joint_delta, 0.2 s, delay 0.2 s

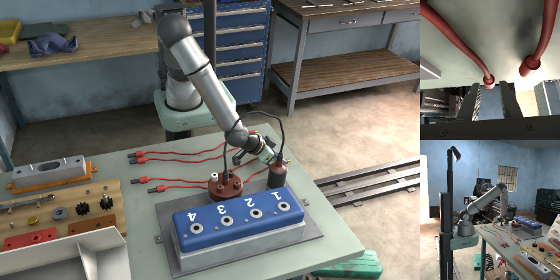R joints 19 45 34 119 62 30 39, 470 244 27, 0 77 -64, -100 -1 -1, 26. Torso joints 527. Base. Camera 1272 -255 819, -76 23 -61, 29 96 -1

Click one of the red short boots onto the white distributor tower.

R493521506495512481485500 B500500500
